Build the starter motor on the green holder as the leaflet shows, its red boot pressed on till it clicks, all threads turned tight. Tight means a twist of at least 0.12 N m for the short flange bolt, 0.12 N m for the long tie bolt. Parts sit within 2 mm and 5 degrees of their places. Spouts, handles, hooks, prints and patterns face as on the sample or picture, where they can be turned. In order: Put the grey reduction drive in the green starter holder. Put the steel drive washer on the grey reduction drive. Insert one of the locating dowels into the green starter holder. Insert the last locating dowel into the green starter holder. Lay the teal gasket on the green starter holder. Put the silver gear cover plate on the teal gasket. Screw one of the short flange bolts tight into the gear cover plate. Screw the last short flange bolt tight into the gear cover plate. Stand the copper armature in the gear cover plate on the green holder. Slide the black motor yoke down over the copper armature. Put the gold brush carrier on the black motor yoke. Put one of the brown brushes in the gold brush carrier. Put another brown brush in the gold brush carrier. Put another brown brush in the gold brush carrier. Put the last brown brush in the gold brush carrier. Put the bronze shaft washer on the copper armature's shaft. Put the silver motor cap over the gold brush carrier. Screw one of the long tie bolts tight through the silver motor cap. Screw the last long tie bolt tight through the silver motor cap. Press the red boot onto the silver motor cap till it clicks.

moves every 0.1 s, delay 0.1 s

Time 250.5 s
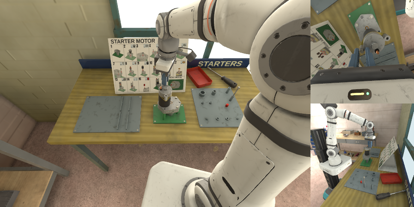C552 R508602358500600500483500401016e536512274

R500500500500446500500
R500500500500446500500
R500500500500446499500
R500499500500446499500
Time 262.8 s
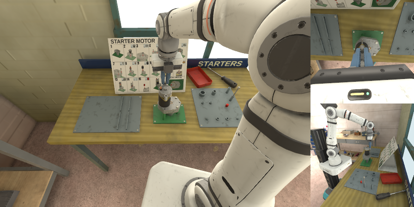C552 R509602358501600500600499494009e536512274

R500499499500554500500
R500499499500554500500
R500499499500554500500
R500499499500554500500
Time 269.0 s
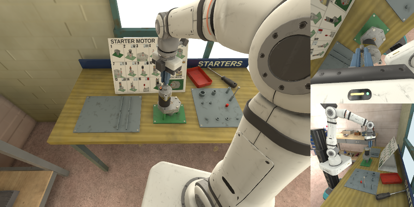C552 R509602358501600500558499418009e536512274

R500500499500538501500
R499500499500519501500
hold
hold
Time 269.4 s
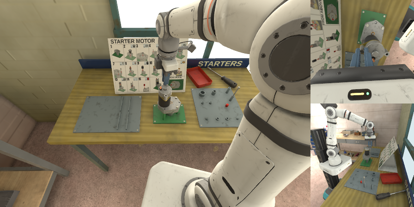C552 R509602358501600500526500404010e535512274

R498499499
R498498499499500500510
R498498499499500500506
hold
hold
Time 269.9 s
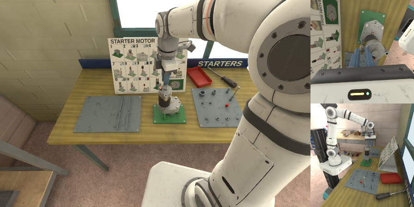C552 R508602358501600499526499403016e536512274

hold
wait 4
R501501500
R501502500
R500501500
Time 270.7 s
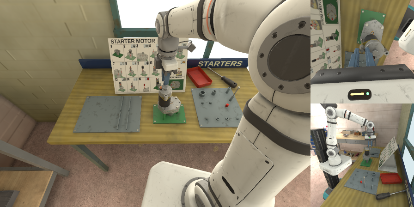C552 R509602358501600499526499404016e535512274

hold
hold
R500495500
R501491500500499500508
R507489500500492500500
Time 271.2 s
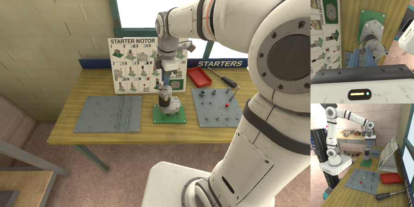C552 R508601358501600499527499404016e536512274

R515490501500485500500
R527492504500482500500
R538496505500481500500
R548501506500481500500
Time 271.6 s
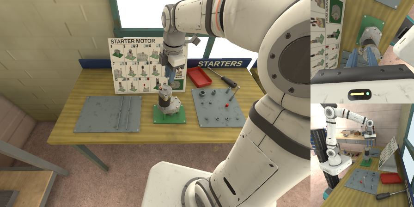C552 R517597359501600499547499412024e538512272

R554504507500482500500
R556506508500484500500
R556507508500485499500
R556509508500485499500
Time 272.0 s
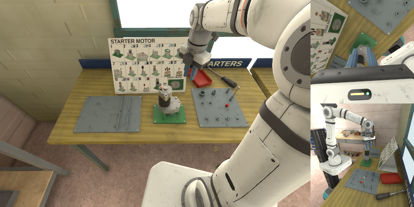C552 R540599362500600499568500426024e542512274

R556510508500486499500
R556511508500486499500
R556512508500486499500
R556513508500486499500
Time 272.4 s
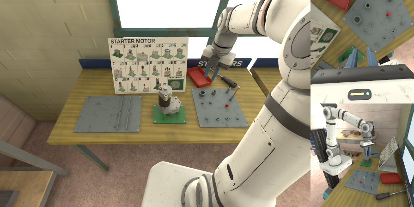C552 R564603365500600499582499442024e548514280

R555514508500485500500
R554515508501484500500
R553517508501483499500
R548518507500482499500
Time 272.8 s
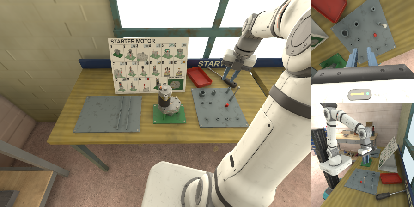C552 R587609369499600500593500463024e557517289

R541518506500482499500
R529517504500482499500
R517515502500484499500
R507510502500490499500
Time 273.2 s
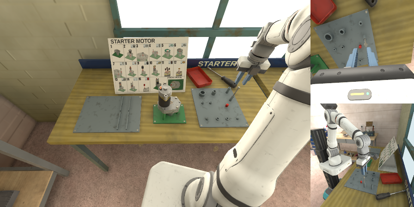C552 R603617371500600499599500488024e564521295

R502505501
hold
hold
R500504499501497500500
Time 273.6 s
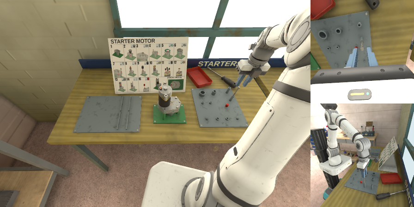C552 R604619371501600499600499494024e565522296

R500507499501493500500
R500509500500494500500
R499509500
R499506500
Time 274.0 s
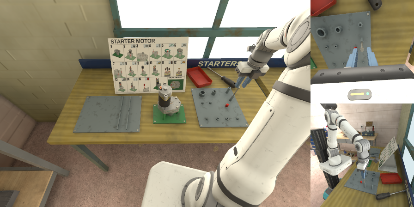C552 R604622371501600500600499501024e565522297

hold
hold
R500500500500500500477
hold
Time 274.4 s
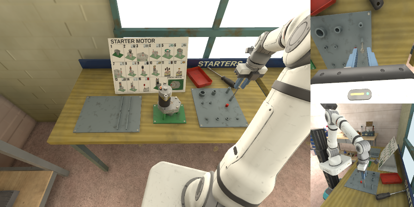C552 R604623371501600500600499501024e565522297

hold
hold
hold
hold
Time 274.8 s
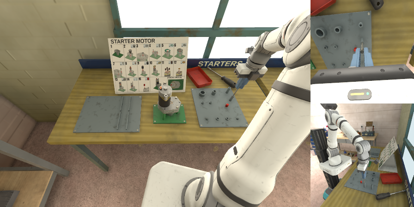C552 R604623371501600500600499501009e565522297

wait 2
R500495500
R500489500
R500482500
R500478499
R500478499
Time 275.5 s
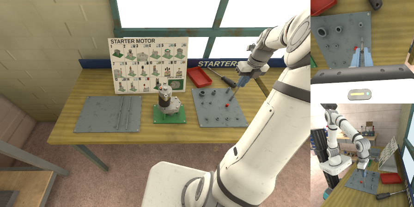C552 R604618371501600500600499501009e564521294

R500480499500499500500
R497483499500493500500
R493485498500486500500
R486485496500482500500
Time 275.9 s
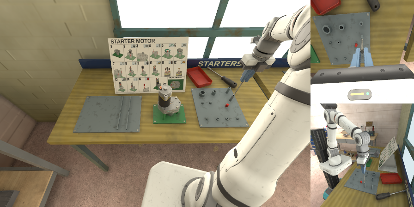C552 R603610370501600500600499508009e562519292

R481484494500482500500
R474482491500482500500
R469481489500482501500
R464480488500482501500
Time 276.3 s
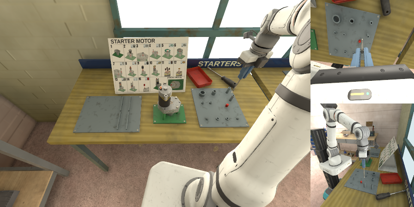C552 R594603367501600500594499535009e556516285

R460479487500482500500
R456479486499482500500
R454479485499482500500
R453479485500482500500
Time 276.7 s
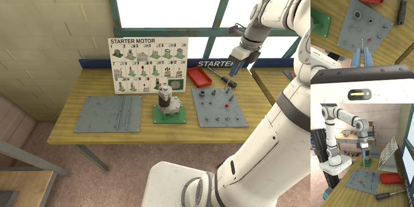C552 R576594362501600500581500559009e548512274

R452479484500482501500
R452480484500483501500
R452481485500483501500
R452482484499483501500
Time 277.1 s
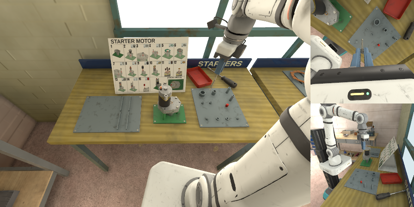C552 R556585355501600500563499578009e543510262

R452483484499483500500
R452484485500483500500
R452485485500482501500
R455486486500482501500
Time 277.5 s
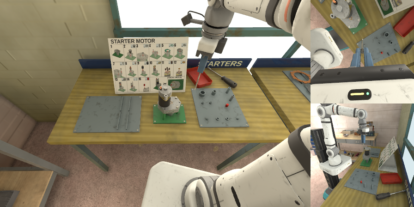C552 R535578348501600500541499591009e542510255

R458488487499482501500
R462491488499482501500
R467494490500482500500
R473497492500482500500
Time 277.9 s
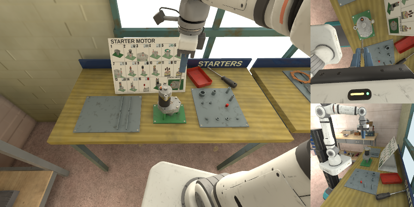C552 R518573343501600500514500599009e542510253

R478499493500482501500
R485503495500482501500
R491505497500484500500
R496505499500490500500
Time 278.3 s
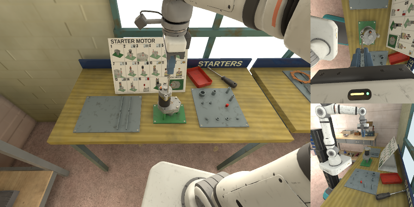C552 R509573340501600500487500599009e542510253

R499504500500493500500
R500502500500478500500
R500500500500459500500
R500500500500450500500
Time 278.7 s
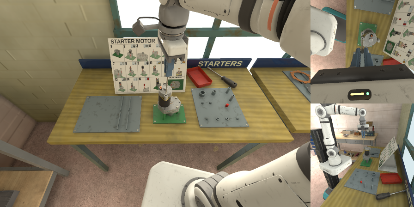C552 R509575340501600500461500592009e542510253

R500500500500448500500
R500500500500447500500
R500500500500447500500
R500500500500448500500
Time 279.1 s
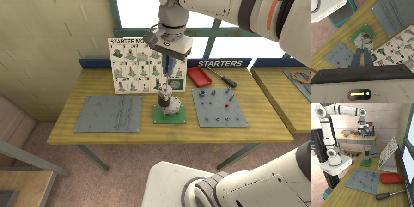C552 R509575340501600500408501538009e542510253

R500499500500451500500
R500499500500469500500
R501500500500489500500
hold
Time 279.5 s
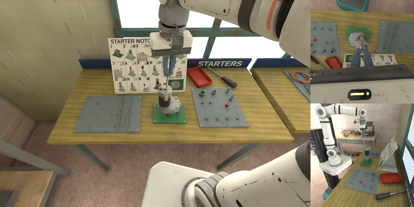C552 R509575340501600500402501483009e542510253

R500500500500500500500
hold
R500503500
R501506500
R501509500
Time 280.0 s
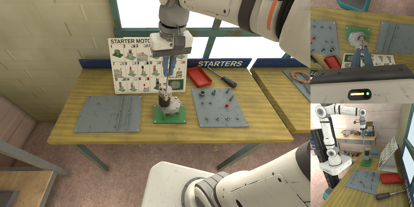C552 R509576340501600500402501482009e542510253

R500511500
R500517500
R500523500
R500526500
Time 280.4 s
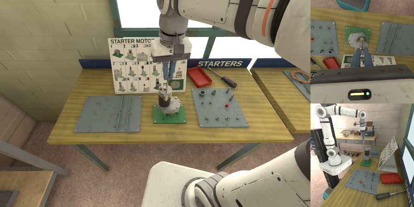C552 R509582340501600500402501482009e542510254

R500527500
R500528500
R500527500
R500523500
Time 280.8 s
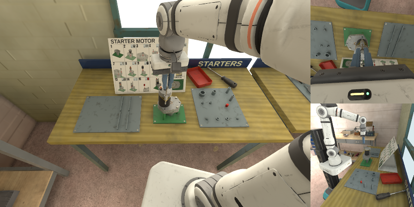C552 R509594340501600500402501482009e541510257

R500518500
R500513500
R500510499
R500505499
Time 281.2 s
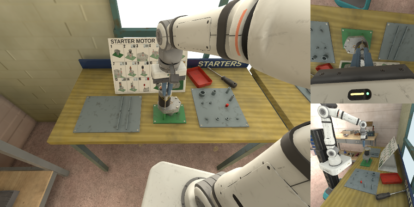C552 R509601340501600500402500482009e540510258

hold
hold
R500502500500523500500
R500502500500546500500
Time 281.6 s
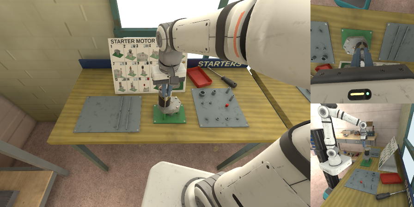C552 R509602340500600500400500495009e540510258

R500502500500556500500
R500501500500557500500
R501501500500557500500
R501501500500557500500
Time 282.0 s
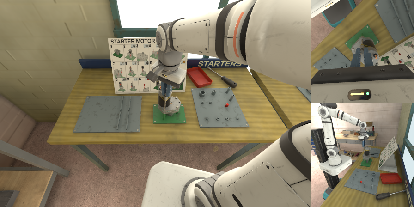C552 R509602340501600500428500570009e540510258

R501501500500557500500
R501501500500557500500
R501501500500557500500
R501501500500557500500
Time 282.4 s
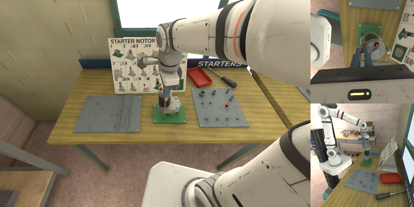C552 R509602340501600500504500600009e540510258

R501501500500557500500
R501501500500557500500
R501501500500557500500
R501501499500558500500
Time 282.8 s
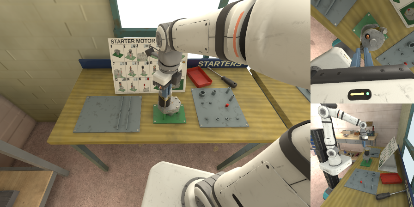C552 R509602340501600500577499564009e540510258

R501501499500558500500
R501501499500557500500
R500501499500557500500
R500501499500557500500
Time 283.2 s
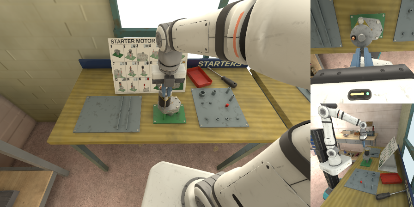C552 R509602340501600500599499485009e540510258

R500501499500557501500
R500501499500557501500
R500501499500557500500
R500501499500557500500
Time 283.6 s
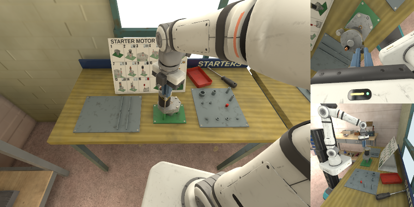C552 R509602340501600500556500417009e540510258

R500501500500557500500
R500501500500557500500
R500501500500557501500
R500501500500557501500
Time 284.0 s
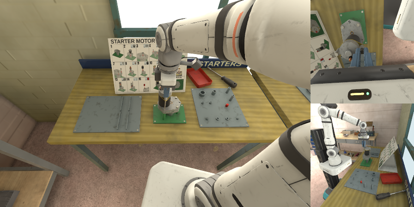C552 R509602340501600500476500403009e540510259

R500501500500557500500
R500501500500554500500
R500501500500534500500
R500501500500513500500
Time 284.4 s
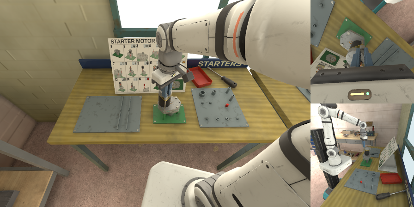C552 R509602340501600500419501442009e540510259

hold
hold
R500501500500500500510
R500501500500500500507
hold
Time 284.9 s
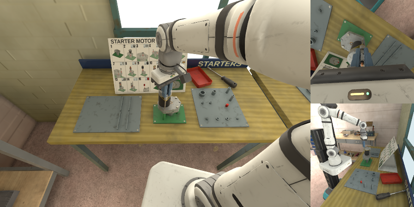C552 R509602340501600500418501443011e540510259

hold
R500499500500497500500
R500499500500478500500
R500499500500457500500
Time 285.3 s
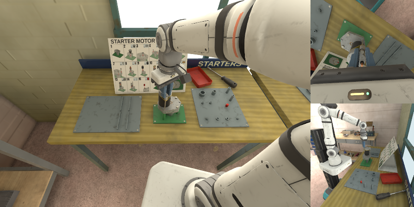C552 R509602340501600500421500439016e540510259

R500500500500448500500
R500500500500446500500
R500500500500446500500
R500500500500446500500
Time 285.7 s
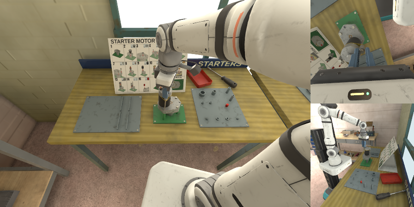C552 R509602340501600500485500401016e540510258

R500500500500446500500
R500500500500446500500
R500500500500446500500
R501500500500445499500
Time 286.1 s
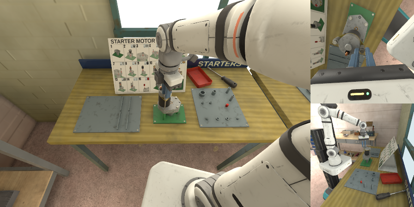C552 R509602340500600500561500421016e540510258

R500500500500445499500
R500500500500446500500
R500499500500446500500
R500499500500446500500
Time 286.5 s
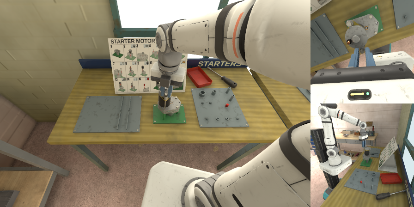C552 R509602340501600500599499489016e540510258

R500500500500446500500
R500500500500446499500
R500500500500446499500
R500500500499446500500
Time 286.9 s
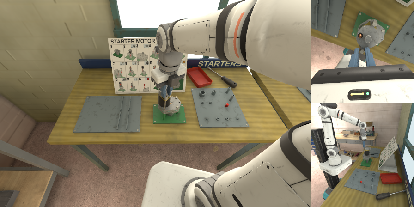C552 R509602340501600500577499564016e540510258

R500500500499446500500
R500500500500446500500
R500500499501445500500
R500500500500445500500
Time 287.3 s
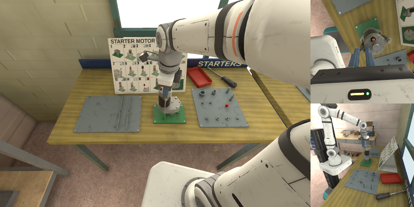C552 R509602340501600500507500600016e540510258

R500500500500446500500
R500500500500446500500
R501499500500446500500
R500499500500450500500
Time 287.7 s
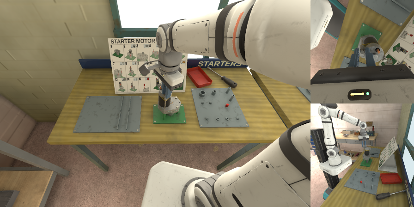C552 R509602340501600500433501574016e540510259

R500500500500468500500
hold
R500500500
R500500500500500500484
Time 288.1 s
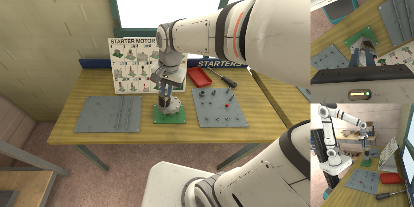C552 R509602340501600500410501543016e540510259

hold
hold
hold
R501500500500504500500
